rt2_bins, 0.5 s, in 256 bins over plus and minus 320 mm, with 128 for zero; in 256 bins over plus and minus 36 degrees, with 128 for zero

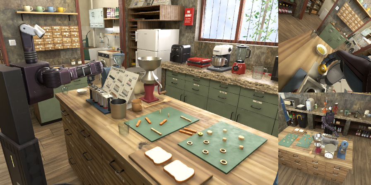R 571 126 1051, 0 0 -100, 36 93 0, 32, tips 13 19 104, 21 62 106, 6 64 106, -8 34 55, -18 33 50. Base. Camera -499 -1152 1537, 77 55 -33, 58 -82 -1

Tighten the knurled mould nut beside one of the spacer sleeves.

0 120 136 128 128 128 128 165 128 128 128 128 128 128 128 128 128 128 128 128 128 128 128 128 128 128
